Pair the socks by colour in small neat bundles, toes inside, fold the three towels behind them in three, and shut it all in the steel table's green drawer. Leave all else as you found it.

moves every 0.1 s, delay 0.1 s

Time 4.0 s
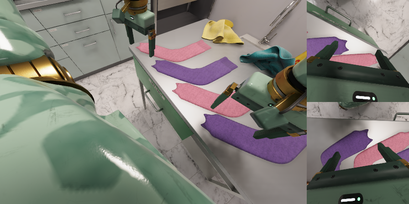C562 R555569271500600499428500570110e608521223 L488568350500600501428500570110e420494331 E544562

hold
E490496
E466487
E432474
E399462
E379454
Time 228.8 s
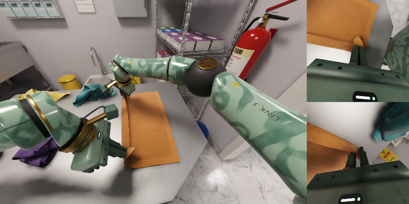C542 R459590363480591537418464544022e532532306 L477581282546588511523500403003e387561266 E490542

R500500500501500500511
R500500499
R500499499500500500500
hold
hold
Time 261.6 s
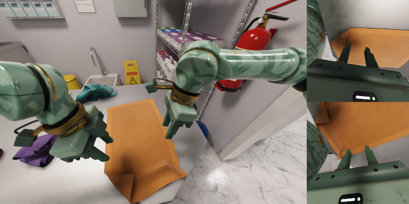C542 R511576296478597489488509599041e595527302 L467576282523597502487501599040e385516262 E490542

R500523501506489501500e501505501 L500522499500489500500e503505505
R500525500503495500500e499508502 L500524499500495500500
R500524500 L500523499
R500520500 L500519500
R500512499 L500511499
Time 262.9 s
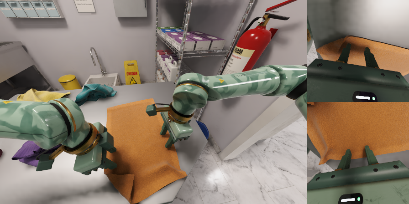C542 R511591297478597493471500596041e595533303 L467591282522597506471501596040e386522266 E490542

R499502499 L500501499
R499502499 L500502499
R499503499
L501502500
R500502499
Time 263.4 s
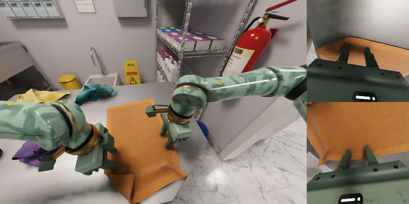C542 R511593297478597493471500596041e595533303 L467592282522597506471501596040e386522266 E490542

R500503499
R500502499 L500501500
hold
hold
L501501500
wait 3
R499502499500500500494 L500501499500500500494
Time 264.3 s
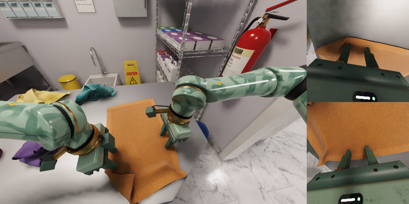C542 R511593297478597493471500596041e595533304 L468592282522597506471500596040e386523267 E490542

L500502499
hold
L500501500
R500502499500500500495 L500501500500500500495
hold
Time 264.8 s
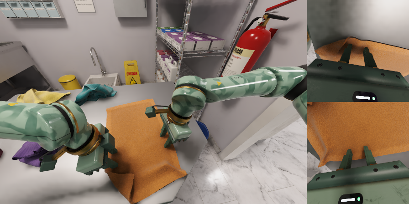C542 R510593297478597493471500596030e594533304 L467592282522597506471500596030e386523267 E490542

L500502499
hold
R500502500500500500495 L500502499500500500495
hold
R500503500
L500501500
R500502500500500500494 L500502500499500500495
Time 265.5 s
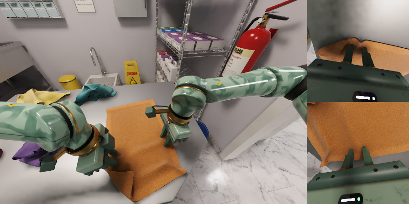C542 R510593297478597494471500596026e594533304 L468592282522597507471500596025e386523267 E490542

hold
hold
hold
R500503500500500500493 L500501499500500500494
hold
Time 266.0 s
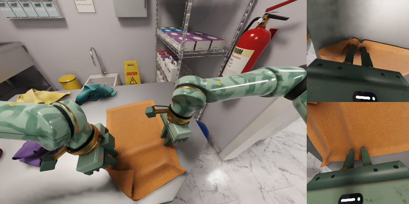C542 R510593297478597494471500596014e594533304 L468592282522597506471500596014e386523267 E490542

R500502499 L500502500
hold
R500502500500500500496 L500502500500500500496
hold
hold
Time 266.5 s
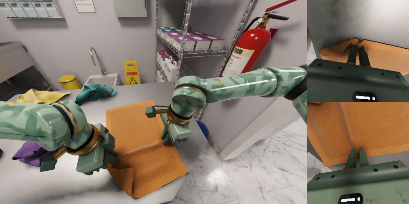C542 R510593297478597494471500596011e594533304 L467592282522597507471500596010e386523267 E490542

R500502500500500500497
R500503500500500500497 L500501499500500500497
R500503500500500500497
R500502500 L500502500
R500502500500500500503
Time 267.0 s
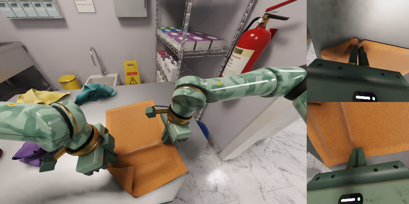C542 R510593297478597494471500596004e595533304 L467592282522597507471500596006e386523267 E490542

hold
R500500500 L500500500
hold
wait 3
R501494500501500496504
R502490500502500492540
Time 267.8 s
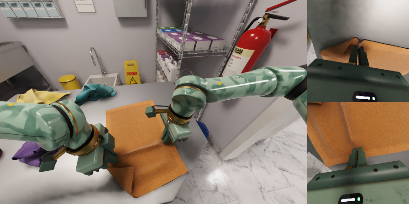C542 R510593297478597494471500596006e595533304 L467592282522597507471500596006e386523267 E490542

R502495500502499493540
R501503500501499496524
R501504500
hold
hold
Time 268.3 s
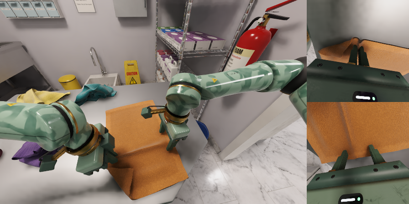C542 R511592297487599496470500595062e590530305 L467592282522597507471500596006e386523266 E490542

hold
R500501500
R500502500
R500503499
R499503499
R499503499
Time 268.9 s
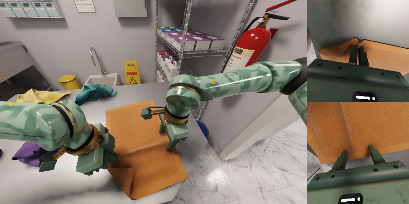C542 R511593297487599496470500595062e590530305 L467592282522597507471500596006e386523267 E490542

hold
R500503500
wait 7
R500502500500500500493
hold
R500503500
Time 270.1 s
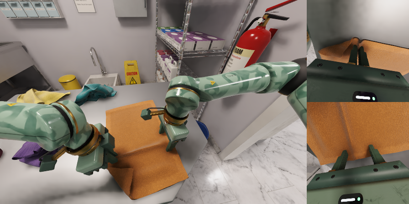C542 R511593297487599496470500595061e590531306 L467592282522597507471500596006e386523267 E490542

hold
R500503499500500501493
hold
R500502499
hold
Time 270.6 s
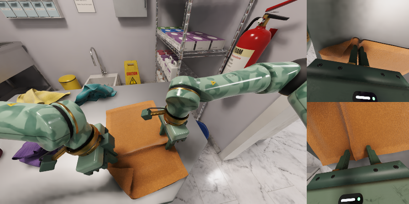C542 R511593297486599496470500595049e590531305 L467592282522597507471500596006e386523267 E490542

R500503500500500500494
hold
hold
hold
R500503499500501500494
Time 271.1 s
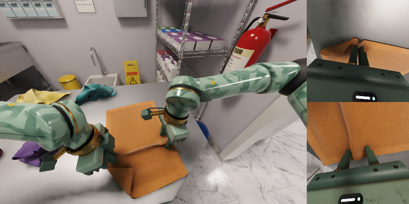C542 R511593297487599496470500595043e590531305 L467592282522597507471500596006e386523267 E490542

hold
R500502499500500500500
hold
R500503500500500500494
hold
hold
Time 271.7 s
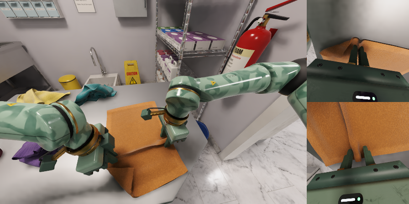C542 R511593297487599496471500596031e590531305 L467592282522597507471500596006e386523267 E490542

hold
R500503499500500500493
hold
hold
R500502500
R500502500499500500494
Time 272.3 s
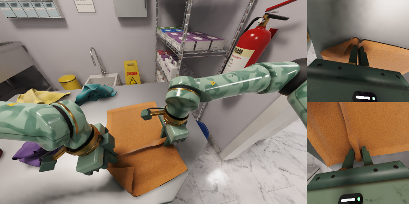C542 R511593297487599496471500596025e590531306 L467592282522597507471500596006e386523267 E490542

R500503499
R500503499500500500500
hold
R500502499500500500493
hold
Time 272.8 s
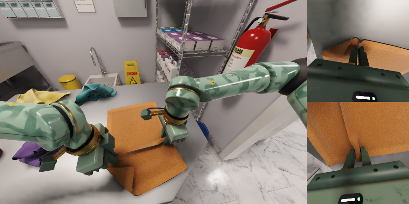C542 R511593297487599496471500596015e590531306 L467592282522597507471500596006e386523267 E490542

R501503499
hold
R500503499499500500492
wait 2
R501503500500500500500
R501503500500500500494
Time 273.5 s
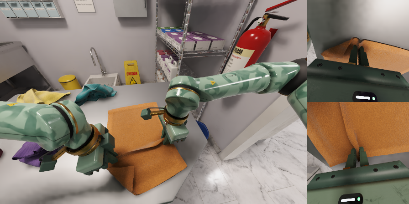C542 R511593297487599496471500596012e590531305 L468592282522597507471500596006e386523267 E490542

hold
R501502499500500500495
R501503499500500499495
R500503499499500499495
hold
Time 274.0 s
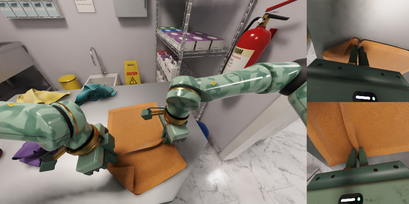C542 R511593297486599497471499596010e590531305 L468592282522597507471500596006e386523267 E490542

hold
R501503499500500500500
hold
hold
hold
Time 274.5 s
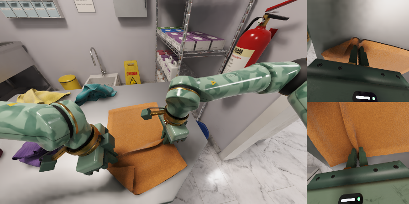C542 R511593297486599496471500596009e590531305 L468592282522597507471500596006e386523267 E490542

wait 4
L499496500499500503514
L498493500498500506530
L499496500
L500502500
hold
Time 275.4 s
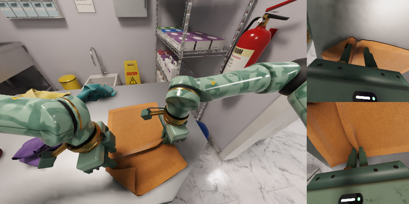C542 R511593297486599496471500596009e590531305 L467591282517598505471500596036e388519268 E490542

hold
hold
L500501500
hold
L500502500
L501502500
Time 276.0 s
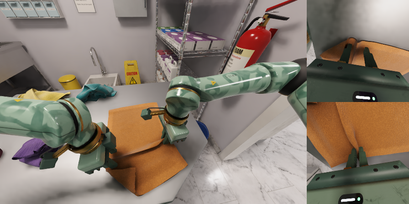C542 R511593297487599496471500596009e590531305 L467592282517598505471500596036e389520268 E490542

L501502500
hold
L500502500
hold
hold
hold
L500502500
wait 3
L500502500500500500495
hold
L500502500500500500495
hold
hold
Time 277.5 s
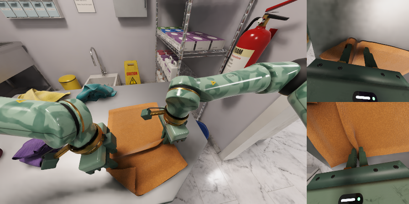C542 R511593297486599496471499596009e590531306 L467592282517598505471500596036e389521269 E490542

hold
hold
hold
L500502500500500500494
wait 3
L500503499499500500495
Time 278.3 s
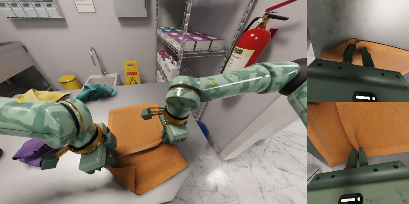C542 R511593297486599496471499596009e590531305 L467592282517598506471500596025e389521269 E490542

hold
L500502499
L500502499500500500500
L500502499500500500494
hold
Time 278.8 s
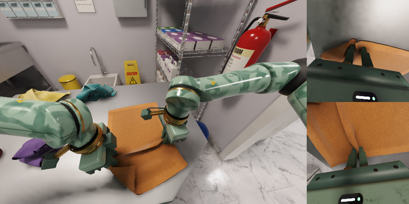C542 R511593297486599496471500596009e590531305 L467592282517598505471500596016e389521269 E490542

hold
L500503500
L500502500500500500494
hold
L500503500
hold
L500502500500500500497
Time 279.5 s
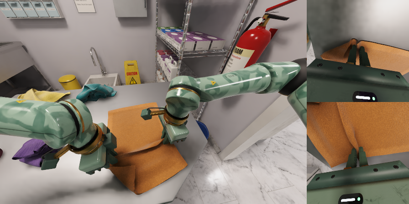C542 R511593297486599496471499596009e590531306 L467593282517598505471500596010e389521269 E490542

hold
hold
hold
hold
hold
hold
hold
hold
hold
hold
hold
L500503500
hold
L500502500
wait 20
L500503500
hold
L500502500
hold
hold
hold
hold
hold
hold
hold
hold
hold
hold
hold
hold
hold
hold
hold
hold
hold
hold
hold
L500503500
hold
hold
hold
hold
hold
hold
hold
L500500500
hold
hold
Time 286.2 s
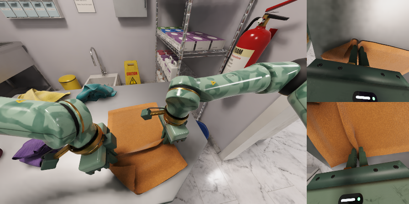C542 R511593297486599496471500596009e590531305 L467592282517598505471500596006e389520269 E490542

hold
hold
L500500500
hold
hold
hold
L500500500500500500506
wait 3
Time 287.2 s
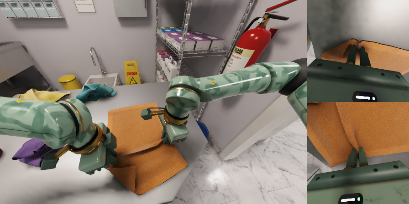C542 R511593297486599496471500596009e590531305 L467592282517598505471500596012e389520269 E490542

L500500500500500500494
L500500500500500500494
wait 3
L500500500500500500490
hold
hold
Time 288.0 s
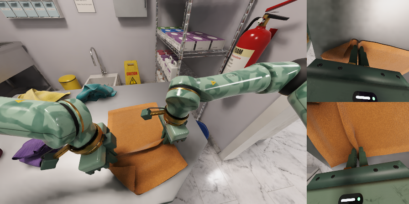C542 R511593297486599496471500596009e590531305 L467592282517598505471500596004e389520269 E490542

hold
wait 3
R501495499 L500495500
R501486499 L500489500
R501477500 L500481500
R501472500 L500475499499500500500
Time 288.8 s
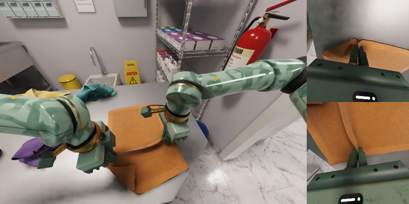C542 R511589297487599496471500596007e590529305 L467589282517598505470500596004e389519268 E490542

R501470499498500500500 L500472499498500500500
R501470499497500499500 L501471499497500499500
R500471499495500499500 L501470500495500498500
R500472499494500499500 L500470500494500497500
R500474500493500499500 L500472500494500497500
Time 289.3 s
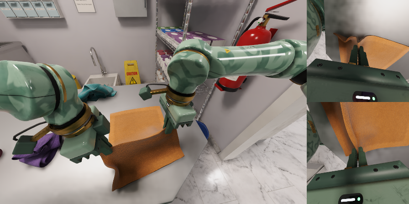C542 R511574297488599490471506595006e591522303 L467574282519598500470505595004e388511264 E490542

R500477500494500499500 L500475500494500498500
R500482500495500499500 L500479500495500498500
R500487500497500499500 L500484500496501498500
R500493499 L500491499
R500497499 L500497500499500500500
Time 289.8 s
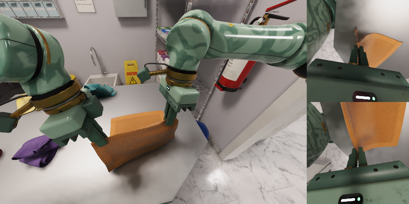C542 R511565297489598482471514595006e589517302 L467563282522597492471514595004e388508261 E490542

hold
hold
L500500499
hold
hold
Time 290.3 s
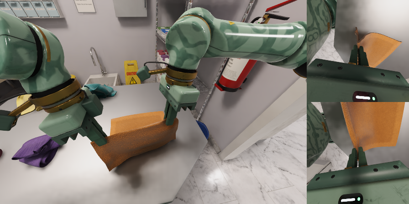C542 R511564297489598482471514595006e589517302 L467563282522597492471514595004e388507261 E490542

R500500500499500500500
hold
hold
hold
hold
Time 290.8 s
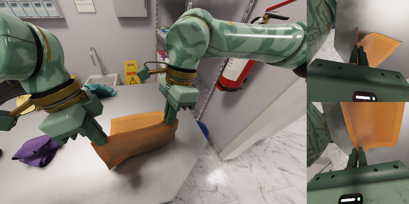C542 R511564297489598481471515595006e589517302 L467563282522597492471514595004e388507261 E490542

hold
hold
hold
hold
hold
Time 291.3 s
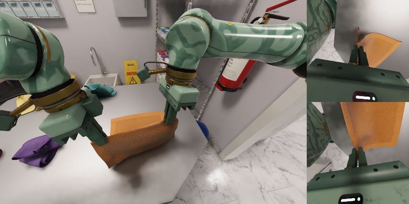C542 R511564297489598481471515595006e589517302 L467563282522597492471514595004e388507261 E490542

hold
hold
hold
hold
hold
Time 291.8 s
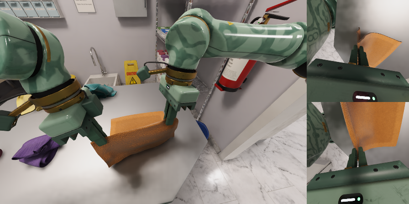C542 R511564297489598481471515595006e589517302 L467563282522597492471514595004e388507261 E490542

hold
hold
hold
hold
hold
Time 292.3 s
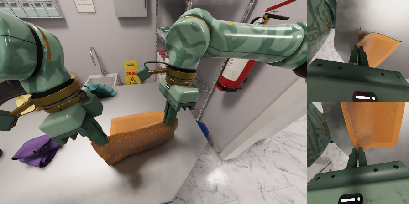C542 R511564297489598481471515595006e589517302 L467563282522597492471514595004e388507261 E490542

hold
hold
hold
hold
hold
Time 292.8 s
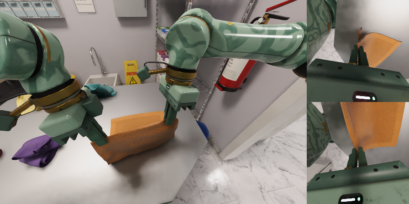C542 R511564297489598481471515595006e589517302 L467563282522597492471514595004e388507261 E490542

hold
hold
hold
hold
hold
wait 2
